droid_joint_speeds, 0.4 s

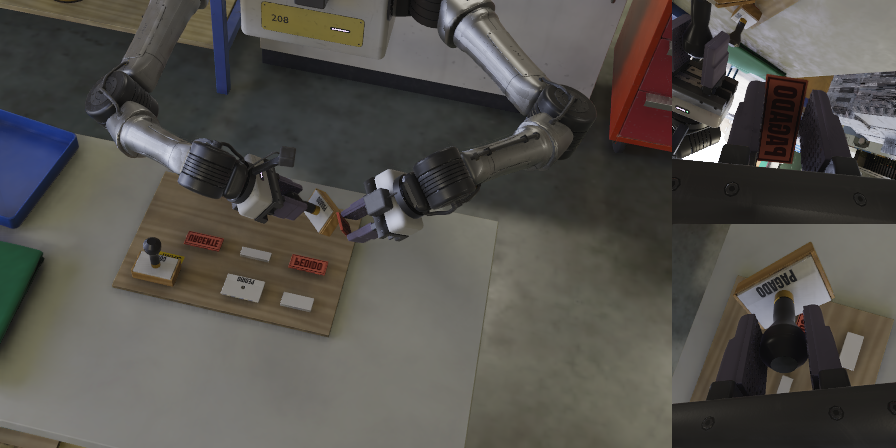R joints 73 11 -56 76 -72 84 127, 543 75 201, -34 71 -62, 90 43 0, 29. L joints 87 46 -71 86 115 -74 -17, 601 194 249, 12 -68 -73, 85 45 -28, 29. Torso joints 283. Camera 1462 293 1372, -60 -9 -79, -22 97 5

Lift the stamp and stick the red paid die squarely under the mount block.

[0.00, -0.31, 0.53, -1.13, 0.77, 0.17, -0.19, 1.00, -0.23, 0.04, 0.21, -0.07, 1.00, 0.32, 1.29, 1.00, 0.001]
